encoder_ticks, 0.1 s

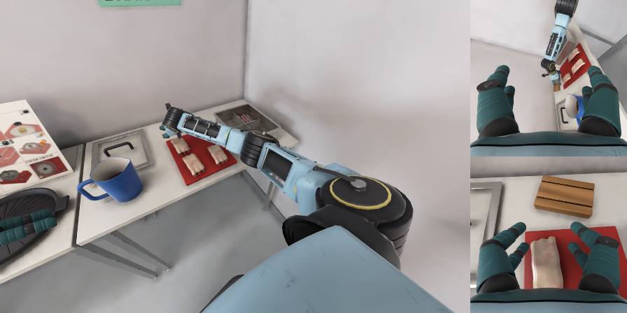R joints 65 22 -57 58 25 -60 138, 757 -235 86, 72 -16 -67, -22 -98 0, 65, tips 19 -41 131, 19 41 131, -19 41 131, -19 -41 131. L joints 29 41 2 127 106 -73 -5, 416 108 341, 23 -95 -22, -34 13 -93, 112, tips 19 66 131, 19 -66 131, -19 -66 131, -19 66 131. Torso joints 683. Base. Camera 115 -52 534, 52 -45 -72, -65 -76 0
2785,2302,1396,2707,2334,1369,3614,65,19,-41,131,19,41,131,-19,41,131,-19,-41,131,2378,2513,2066,3493,3256,1219,1987,112,19,66,131,19,-66,131,-19,-66,131,-19,66,131,683,0,0,2048

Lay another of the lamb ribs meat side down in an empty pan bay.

2790,2261,1396,2608,2358,1442,3555,66,19,-41,131,19,41,131,-19,41,131,-19,-42,131,2378,2514,2066,3493,3256,1219,1987,112,19,66,131,19,-66,131,-19,-66,131,-19,66,131,683,0,0,2048
